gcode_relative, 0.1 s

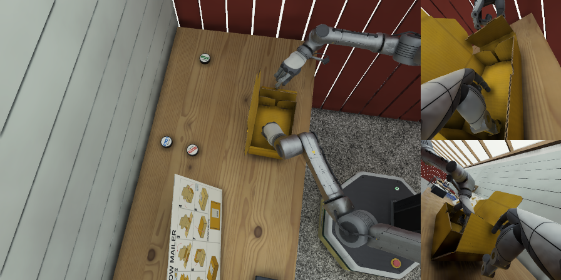R 646 -381 102, 38 52 -77, 44 62 64, 34, tips 14 16 126, 16 86 126, 7 47 80, -11 43 71. L 645 -178 17, 1 0 -100, -55 83 -1, 48, tips 12 -7 133, 16 -96 135, 7 -47 80, -11 -44 71. Base. Camera 718 327 1388, 13 -31 -94, -98 -18 -7

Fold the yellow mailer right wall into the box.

T1 G91 G1 X1.7 Y10.9 Z-1.6 A0.0 B0.0 C1.7 S34.7
T2 G91 G1 X0.0 Y0.0 Z0.0 A0.0 B0.0 C0.0 S33.2
T2 M100 (index) 0.0 1.2 -0.3
